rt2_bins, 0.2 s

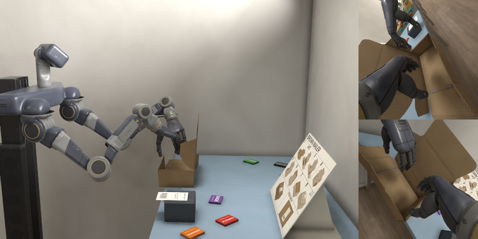R 596 -35 999, 5 2 -100, 89 45 6, 63, tips 15 8 124, 21 86 125, 4 87 125, -12 86 121, -28 89 109. L 626 126 978, 25 0 -97, -15 99 -4, 76, tips 15 -2 125, 21 -93 126, 4 -92 125, -12 -92 122, -27 -94 107. Base. Camera 728 -1708 1486, -5 98 -20, 100 5 -1

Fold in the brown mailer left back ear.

0 131 139 122 125 132 156 66 128 126 128 128 130 128 128 130 128 128 130 128 128 130 128 127 140 125 124 132 156 70 128 126 128 128 130 128 128 130 128 128 130 128 128 132 130 128 128 128
